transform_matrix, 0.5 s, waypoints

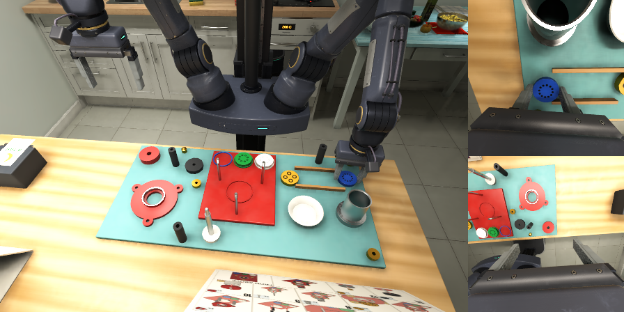R 408 -294 1172, 0 0 -100, 1 -100 0, 110. L 406 319 889, 0 0 -100, -10 -100 0, 53. Base. Camera 912 59 1495, -67 -10 -73, -12 99 -3
right matrix: 1.000 0.012 0.003 0.408 0.012 -1.000 0.003 -0.294 0.003 -0.003 -1.000 1.172; gripper: 0.110
left matrix: 0.995 -0.099 -0.002 0.406 -0.099 -0.995 0.005 0.319 -0.002 -0.004 -1.000 0.889; gripper: 0.053
base: 0.000 0.000 0.000

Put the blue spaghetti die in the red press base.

right matrix: 1.000 0.012 0.003 0.408 0.012 -1.000 0.003 -0.293 0.003 -0.003 -1.000 1.172
left matrix: 0.990 -0.142 0.000 0.406 -0.142 -0.990 -0.004 0.317 0.000 0.004 -1.000 0.905; gripper: 0.041
